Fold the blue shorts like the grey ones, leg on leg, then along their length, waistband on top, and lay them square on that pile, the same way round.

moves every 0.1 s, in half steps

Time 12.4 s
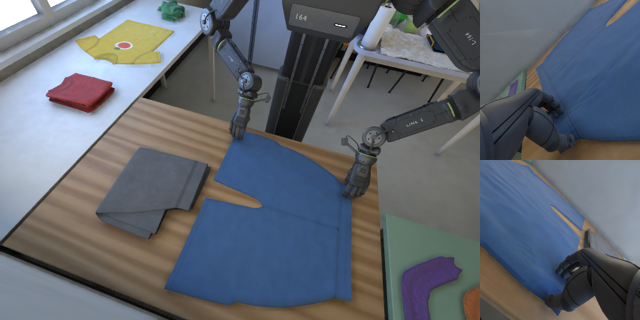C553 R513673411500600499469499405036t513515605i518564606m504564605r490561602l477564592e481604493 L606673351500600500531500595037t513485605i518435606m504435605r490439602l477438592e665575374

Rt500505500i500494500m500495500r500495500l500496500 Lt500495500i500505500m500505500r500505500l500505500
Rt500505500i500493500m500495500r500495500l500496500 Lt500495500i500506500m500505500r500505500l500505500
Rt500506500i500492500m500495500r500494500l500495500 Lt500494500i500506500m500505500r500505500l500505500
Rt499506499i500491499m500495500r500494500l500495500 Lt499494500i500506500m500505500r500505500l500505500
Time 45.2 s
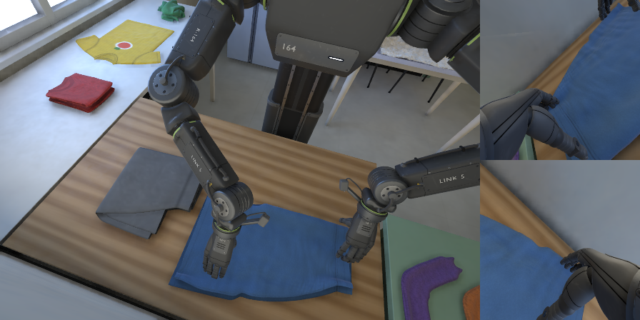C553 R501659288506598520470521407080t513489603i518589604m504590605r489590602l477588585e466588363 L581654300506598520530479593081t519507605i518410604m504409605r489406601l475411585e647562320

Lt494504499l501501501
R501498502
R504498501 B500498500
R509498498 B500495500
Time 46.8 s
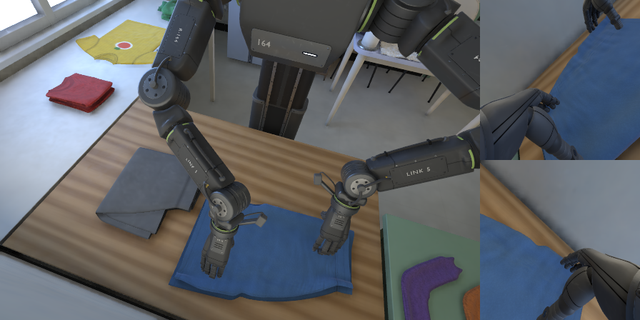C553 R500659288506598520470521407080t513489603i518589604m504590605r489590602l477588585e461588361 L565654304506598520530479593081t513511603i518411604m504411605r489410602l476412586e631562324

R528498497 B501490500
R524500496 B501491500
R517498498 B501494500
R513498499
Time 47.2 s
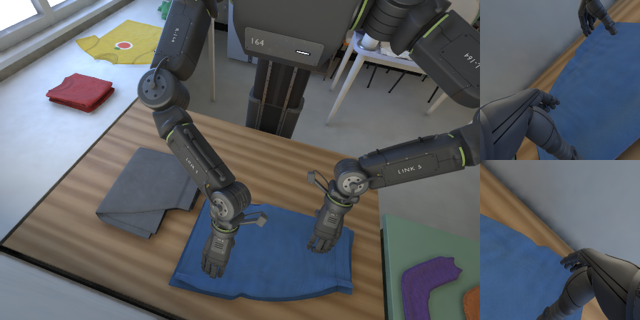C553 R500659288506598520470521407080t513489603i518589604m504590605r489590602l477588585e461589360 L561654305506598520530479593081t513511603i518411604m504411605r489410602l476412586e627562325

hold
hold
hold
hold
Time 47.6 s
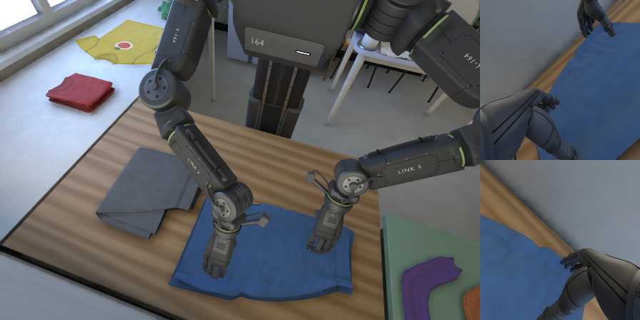C553 R501659288506598520470521407080t513489603i518589604m504590605r489590602l477588585e461589360 L561654305506598520530479593081t513511603i518411604m504411605r489410602l476412586e627562325

hold
hold
hold
hold
Re499504498 Le502504501
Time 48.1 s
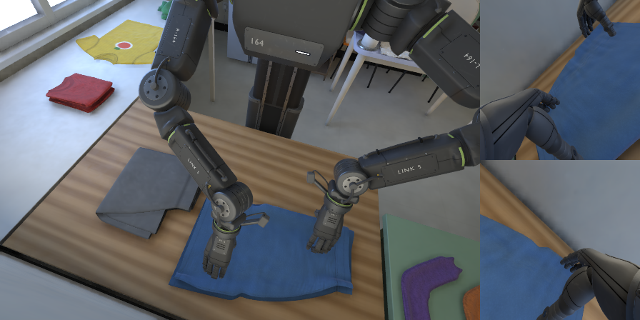C553 R501659288506598520470521407080t513489603i518589604m504590605r489590602l477588585e461589360 L561654305506598520530479593081t513511603i518411604m504411605r489410602l476412586e627562325

Re497508497 Le504506501
Re492514498 L499496502e506510502
R499496502e490516497 Le508512502
Re488520497 Le510514503
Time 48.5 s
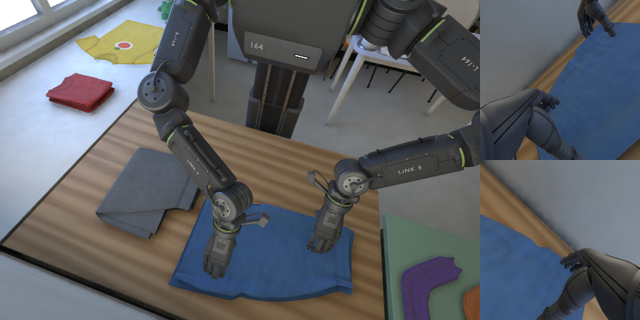C553 R501659288506598520470521407080t513489603i518589604m504590605r489590602l477588585e460590360 L561654305506598520530479593081t513511603i518411604m504411605r489410602l476412586e628563325

Re487524495 Le510518503
Re485526494 Le512520503
Re485530494 Le513524505
Re485532494 Le513526505
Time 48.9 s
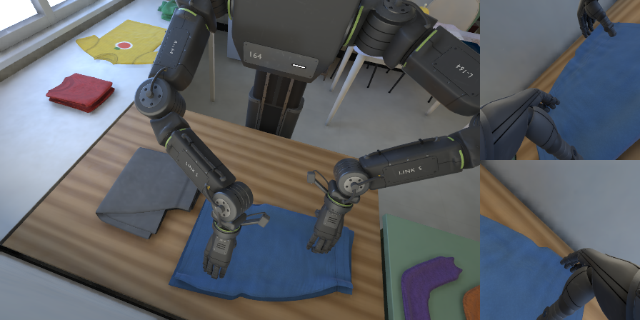C553 R501659288506598520470521407080t513489603i518589604m504590605r489590602l477588585e458594359 L561654305506598520530479593081t513511603i518411604m504411605r489410602l476412586e630566326

Re485534494 Le513528505
Re485536494 Le514530508
Re486536492 Le514532508
Re486536492 Le514534508
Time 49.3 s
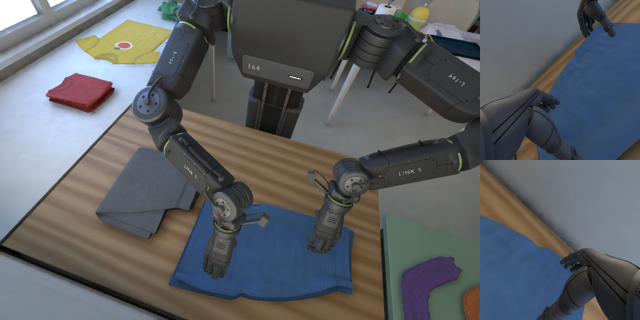C553 R501659288506598520470521407080t513489603i518589604m504590605r489590602l477588585e455600358 L561653305506598520530479593081t513511603i518411604m504411605r489410602l476412586e633570327

Re487536493 Le514536510
Re487534493 Le512536509
Re490534491 Le512536509
Re488528489 Le510536509
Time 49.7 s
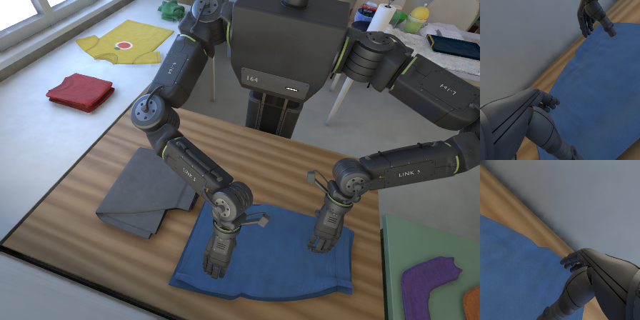C553 R501659288506598520470521407080t513489603i518589604m504590605r489590602l477588585e453605357 L561653305506598520530479593081t513511603i518411604m504411605r489410602l476412586e635576329

Re487518486 Le510538509
Re486508484 Le510536509
Re486502484 Le508536508
Re486500484 Le507536506
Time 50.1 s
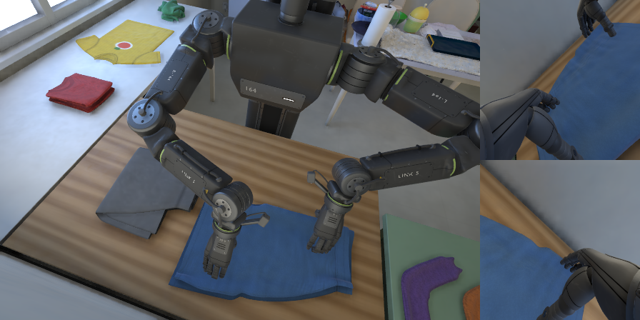C553 R501659288506598519470521407080t513489603i518589604m504590605r489590602l477588585e451608355 L561653305506598520530479593081t513511603i518411604m504411605r489410602l476412586e637582331

Re489500487 Le507534506
Re490500489 L499500504e505532505
Re494500492 Le503526503
Re496500493 Le501522502
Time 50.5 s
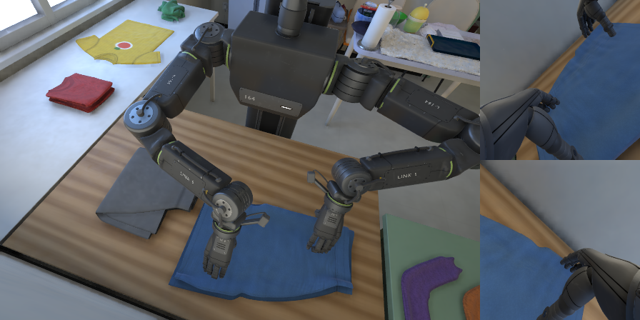C553 R501659288506598520470521407080t513489603i518589604m504590605r489590602l477588585e449608353 L561653305506598520530479593081t513511603i518411604m504411605r489410602l476412586e638587332

hold
Re499502496 Le500514500
R497500503 L499500502
hold
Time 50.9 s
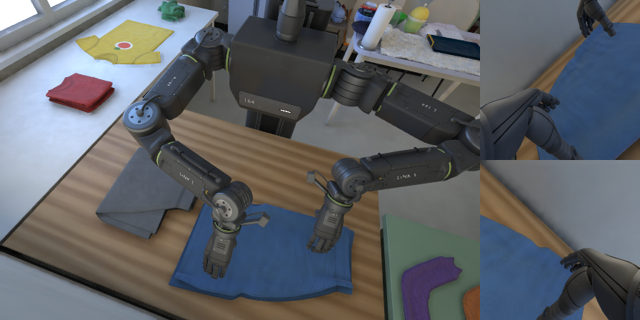C553 R501659288506598520470521407080t513489603i518589604m504590605r489590602l477588585e448608353 L561653305506598520530479593081t513511603i518411604m504411605r489410602l476412586e639589332

hold
R499500502
hold
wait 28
R502498499498494499500t500509501i500492501m499496500r500496500l500497502 L492500506500506500500t500491501i500504501m500505500r500505500l500503502
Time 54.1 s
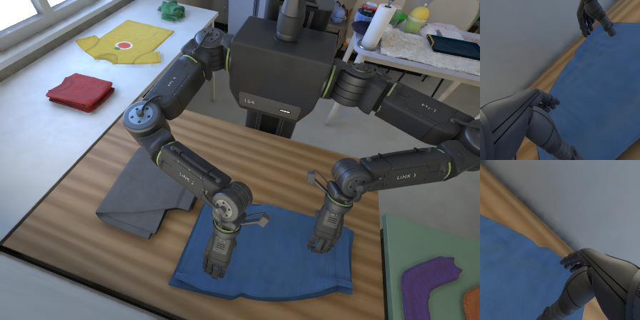C553 R501659288506598520470521407080t513489603i518589604m504590605r489590602l477588585e448608353 L561654305506598520530479593081t513510603i518411604m504411605r489410602l476412586e639589332

R507498496498486499500t500510501i500491501m499490500r500491500l500493504e501486496 L486500513499512502500t500490501i500509501m500506500r500510500l500507504
R513498491496480499500t500509501i500492501m500495500r500490500l500492504e502476494 L479500517497520503500i500506501m500506501r500506500l500507504
R515498489496476499500m500495500r500495500l500497502e504468491 L477500519497524503500t500496500i500505500m500506500r500506500l500504502
R518498488497472497500t500505500i500497500m500499500r500497500l500498501e507466489 L474502520497528503500t500495500i500502500m500502500r500503500l501502501
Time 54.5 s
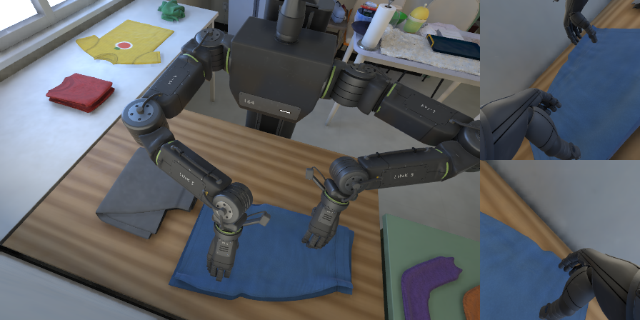C553 R503659287505598519480519404068t513500604i518579605m503582605r489580602l477581589e449605352 L559654307507598518540480590068t513500604i518420605m504419605r490420602l476419589e638589332

R518498486497470497500t500501500i500499500m500496500r500499500e506476493 L474502522499530504500t500490501i500505501m500503500
R519498484497466497500e510488492 L471504524499532504500t500501500i500501500
R521498485495464497500e507496496 L471504525497534505500
R521500485495462497500e509508496 L469504525497536505500
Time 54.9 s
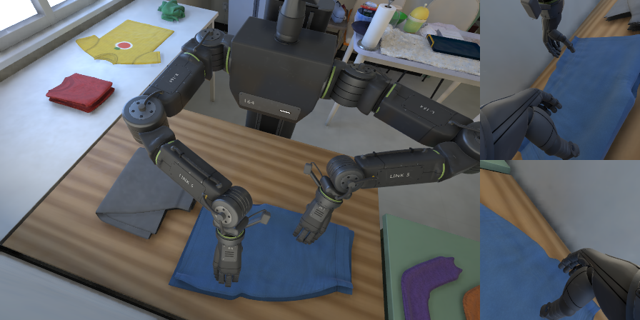C553 R506659284503598518498518402065t513501604i518579605m503579605r489579602l477580590e450602351 L554655310508598516555482582065t513499604i518422606m504421605r490421602l477420590e637590331

R521500485493462496500e506516500 L468504527497538505500
R521500485493460496500e509518498 L468506527498540506500
R521502485492458498500 L468506527498540506500
R520502487492458498500 L469508525497542505500
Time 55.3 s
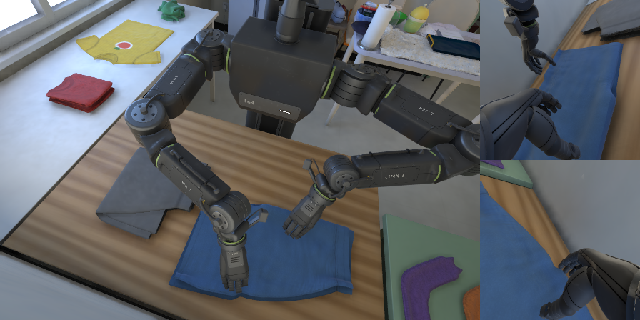C553 R510659281501599515520515403065t513501604i518579605m503579605r489579602l477580590e451604350 L549656314508599513572485568066t513500604i518421605m504421605r490421602l477420590e636590330

R520502487495456497500 L469508525497542505500
R520504487495456497500 L469510523497542505500
R518504486493456496500 L469510523498544508500
R516504488493456496500 L470510521498544508500
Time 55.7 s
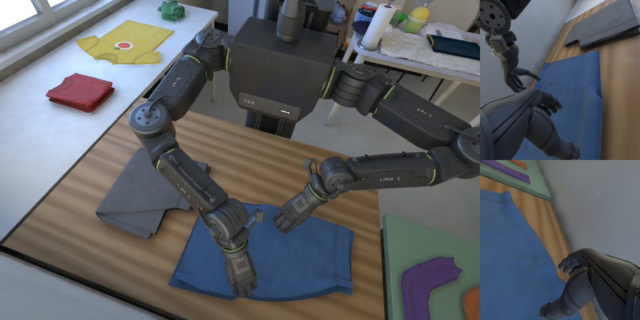C553 R513660278499599512542511410065t513501604i518579605m503579605r489579602l477580590e453606350 L545657317508599509586489550066t513500604i518421605m504421605r490421602l477420590e634591328

R515504489493454496500 L472510522496544507500
R515506491493454496500 L474510520496544507500
R515506491493454496500 L474512520497544505500e482494483
R512506493493456496500 L477512519497542505500
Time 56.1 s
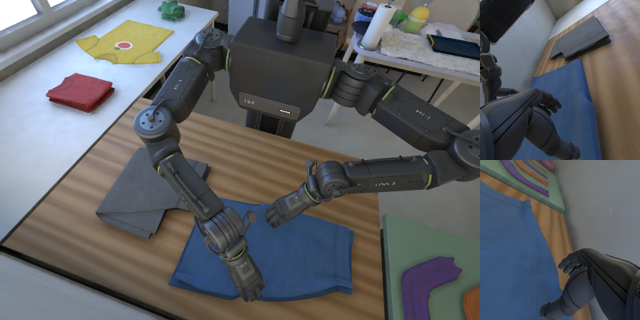C553 R515661276498600509563508423065t513501604i518579605m503579605r489579602l477580590e455608349 L541659319506600506596492528066t513500604i518421605m504421605r490421602l477420590e632591326

R512508495495456497500 L477512517497542505500
R512508495492458498500 L478514515497540505500
R509508496494460498500 L480512513498540506500
R509508496495460497500 L482514512498538506500
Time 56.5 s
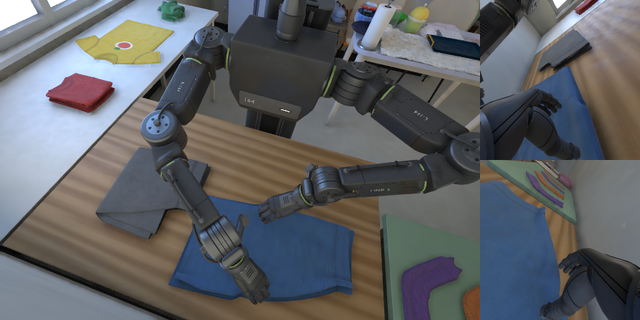C553 R517663275498600505579505439065t513501604i518579605m503579605r489579602l477580590e459610349 L537662321505600503600495506066t513500604i518421605m504421605r490421602l477420590e628591323

R507508498495462497500 L482512512498536506500
R506508500495464497500 L483512510497534505500
R506508502494466498500 L485512509497534505500
R504508501494468498500 L487512509497532505500
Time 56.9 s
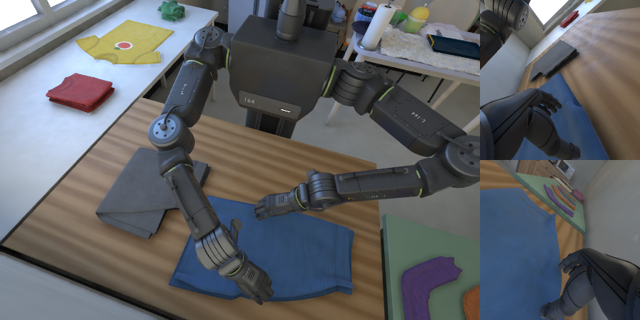C553 R518664275499600502590502456065t513501604i518579605m503579605r489579602l477580590e464612348 L535664322502600501599498488066t513500604i518421605m504421605r490421602l477420590e625591321

R504506501496470499500 L490512508497530503500
R504506501497472497500 L490510508499526504500
R503506503497476497500 L490508506499522504500
hold
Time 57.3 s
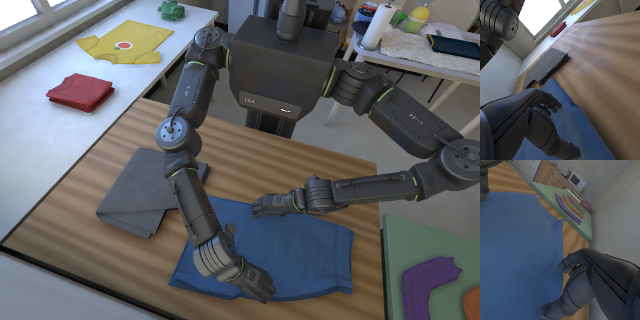C553 R519666274500600500595500469065t513501604i518579605m503579605r489579602l477580590e468613347 L533665323500600500597500474066t513500604i518421605m504421605r490421602l477420590e623592320

R499502504498492499500
R499498504
hold
hold
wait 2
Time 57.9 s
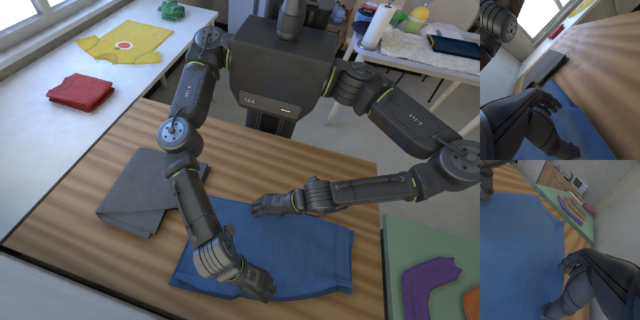C553 R519666274500600500596500471065t513501604i518579605m503579605r489579602l477580590e469613347 L533666323500600500596500472066t513500604i518421605m504421605r490421602l477420590e623592320

R497498503
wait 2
R497508503 L499508502
R499516504 L499518502
R499526504e513504497 L499528504
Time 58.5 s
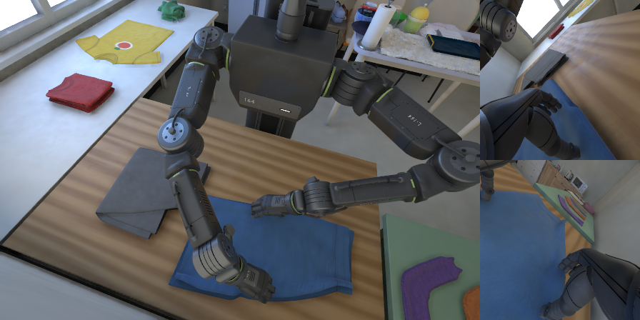C553 R519667274500600500596500471065t513501604i518579605m503579605r489579602l477580590e469614347 L533667323500600500596500472066t513500604i518421605m504421605r490421602l477420590e622593319

R499528504e513502497 L499530504
R499526504 L499528504
R499522504 L499524502
R499516504 L499518502
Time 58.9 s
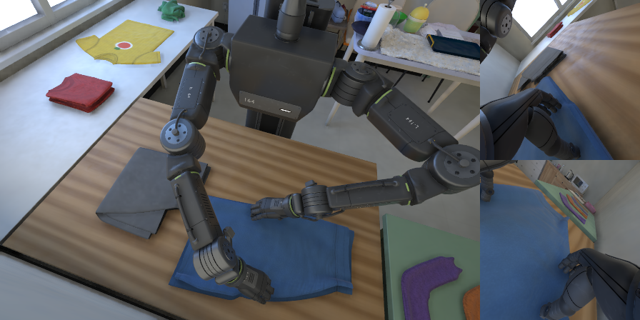C553 R519672274500600500596500471065t513501604i518579605m503579605r489579602l477580590e471615347 L533672323500600500596500472066t513500604i518421605m504421605r490421602l477420590e621595319

R499514502 L499514502
R499510502 L499510504
R499508504 L499508504
Lt499500500m499500500
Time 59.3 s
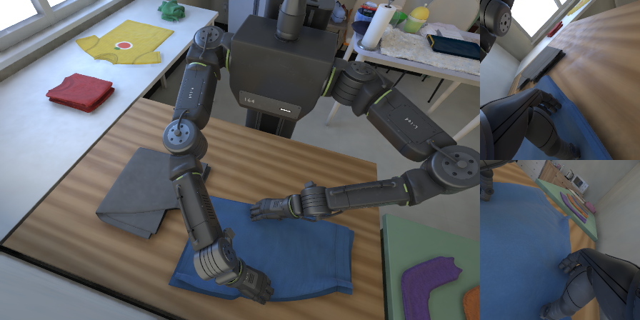C553 R519673274500600500596500471065t513500604i518578605m503578605r489579602l477580590e472615347 L533673323499600500596501472067t513501604i518421605m504421605r490421602l477420590e621596319

L499506502
Rt499500500 L499506502501502498500
Lt500499501
Lm500500501
Rt499499501m500501501
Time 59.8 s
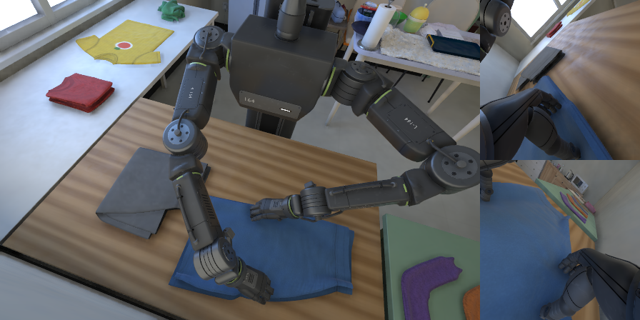C553 R519673274500600500596500471066t513500604i517579605m503578605r489579602l477580590e472615347 L533673323499600500596501472067t513501605i517422605m503421605r490421602l477420590e621596319

Rt500504501i500497500m500497501r500497500l500498501 Lt500498500i500502500m500503501r500503500l500502501
R498506501t500505500i500495500m500495500r500495500l500496502 Lt500497500i500504500m500505500r500506500l500504502
Rt500503500i500495500r500495500l500496502 Li500504500
Rt500503500i500495500m500495500r500495500l500496501 Lt500496500i500505500m500505500r500505500l500504501
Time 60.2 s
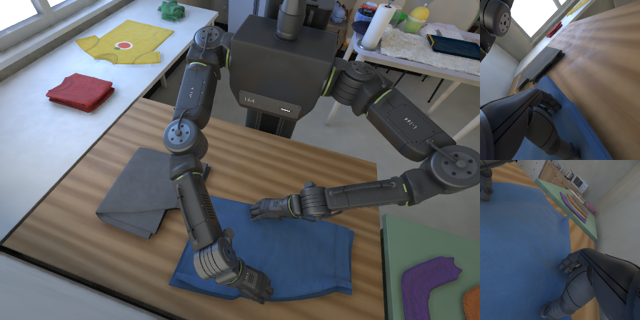C553 R519673274500600500596500471062t513501605i518576605m503576605r489575602l477577591e472615347 L533673323499600500596501471065t513501605i517424605m503423605r490426602l477423591e621596319

Rt500505500i500494500m500495500r500495500l500495501 Li500505500m500505500r500505500l500506501
Ri500494500m500495500r500495500l500496500 Lt500495500i500505500m500505501r500505500l500506500
Ri500494500m500495500r500495500l500499499 Lt500494500i500505500m500505501r500505500
Rt499505500i500494500m500495500r500495500l500501499 Li500505500m500505500r500505500l500504500
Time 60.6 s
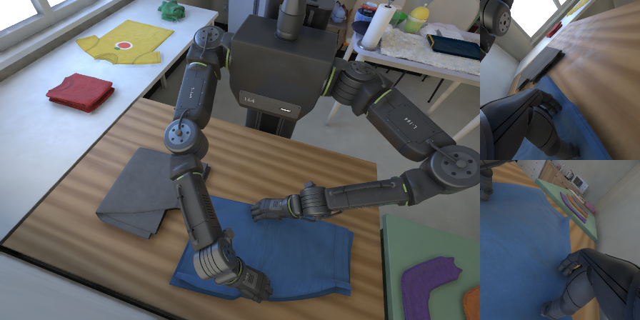C553 R519673274500600500596500471057t513503604i518572605m503572605r489569602l478568593e472615347 L533673323499600500596501471060t512499604i517427605m503426605r490432602l477431592e621596319

R499506504t499506500m500495500r500495500l499502498 L502508501t500494500i500506500m500505500r500505500l500505500
Ri500494500r500495500 Lt500494500m500505500r500505500l500505500
Rt499506500m500495500r500495500 Lt500493500i500505500m500505500r500505500l500504500
Rt500506500i500495500r500495500l500498499 Li501505500r500505500l500505500
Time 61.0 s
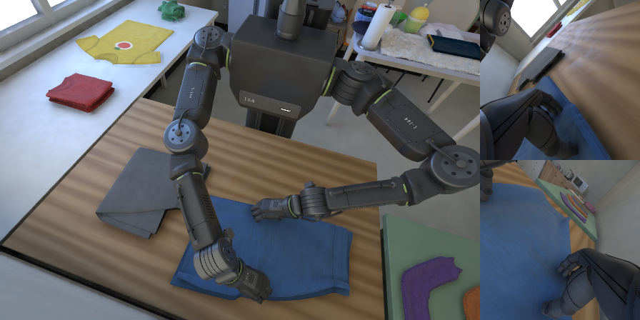C553 R519673274500600500596500471051t513505604i517569605m503568605r489563602l477570592e472615347 L533673323499600500596501471054t512496604i517430605m503429605r490438602l477436592e621596319

Rt500506500i500495500m500496500r500495500l500495500 Lt501493500m500505500r500505500l500505500
Rt500506500i500495500m500496500r500495500l500494500 Lt501493500i500505500r500505500l500505500
Rt500506500m500496500r500495500l500494500 Lt501493500i500505500m500505500r500505500l500505500
Rt500506500i500495500m500496500r500494500l500494500 Lt501493500i500505500r500505500l500505500
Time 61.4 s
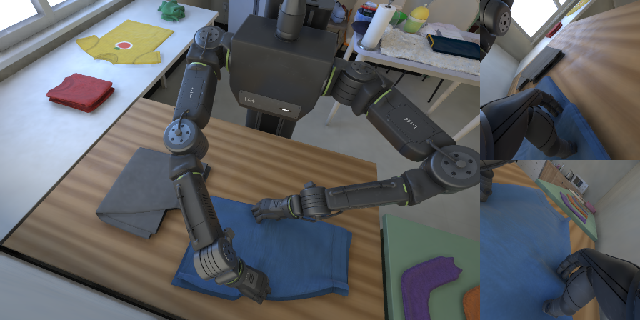C553 R519673274500600500596500471046t513507604i517566605m503565605r489557602l477563592e472615347 L533673323499600500596501471049t512494604i517433605m503432605r490444602l477442592e621596319

Rt500506500i500495500m500496500r500494500l500495500 Lt501493500i500505500m500504500r500505500l500505500
Rt500507500m500496500r500494500l500495500 Lt501493500i500505500m500504500r500505500l500505500
Ri500495500m500496500r500494500l500495500 Lt501493500i500505500m500504500r500505500l500505500
Rt500507500i500495500m500496500r500494500l500495500 Lt501492500i500505500m500504500r500506500l500505500
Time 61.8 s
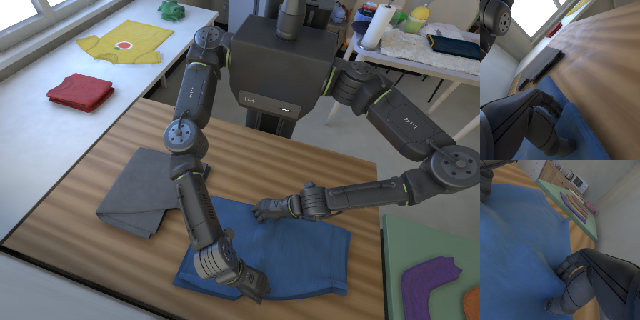C553 R519673274500600500596500471040t513510604i517563605m503561605r489551603l477557592e472615347 L533673323499600500596501471044t512492604i517436605m503435605r490449603l477449592e621596319

Ri500495500m500496500r500494499l500495500 Li500505500m500504500r500506500l500505500
Rt500507500i500495500m500496500r500493499l500495500 Li500505500m500504500r500506499l500505500
Rt500507500i500495500m500496500r500494499l500495500 Lt501493501i500505500m500504501r500507499l500506500
Rt500507500i500495500m500496500r500494500l500495500 Lt501493501i500505500m500504501r500507499l500506500
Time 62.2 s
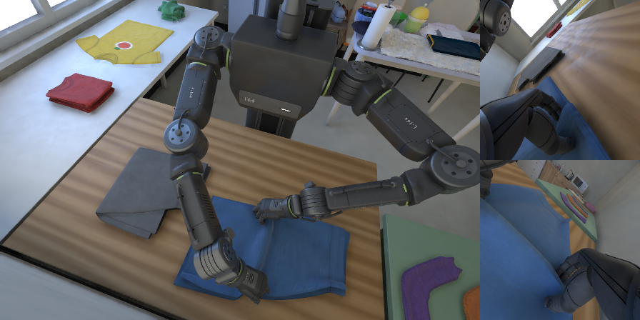C553 R519673274500600500596500471032t513513605i517559606m503557605r489544602l476550592e472615347 L533673323500600500596501471037t512489604i517439605m503440605r489454603l476455592e621596319

Rt500508500i500494500m500496501r501494500l500495500 Lt501492500i500505500m500504500r500506499l501505500
Rt500508500i500494500m500495501l501495500 Lt501490500i500505500m500505500r501506499
Rt500509500i500493500m500495500l501495500 Lt501495499i500506500m500505500
Rt499510499i500492499m500494499r500498499l500495500 Lm500505500
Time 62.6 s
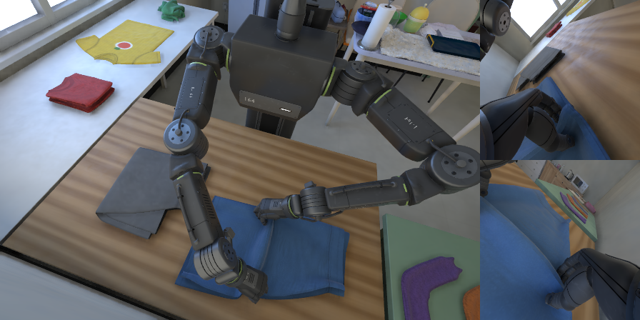C553 R519673274500600500596500471024t513516605i517555606m503553606r490539603l477544592e472615347 L533673323500600500596500471029t512486605i517444606m503445605r489460603l477460592e621596319

Rt499504499i500492499m500493499l500496500 Li500506500m500505500
Ri500497499 Lt501497500i500507500m500505500
Rm500494500 Li501507500m500505500r500501500
Rm500494500 Li501502499m500506500
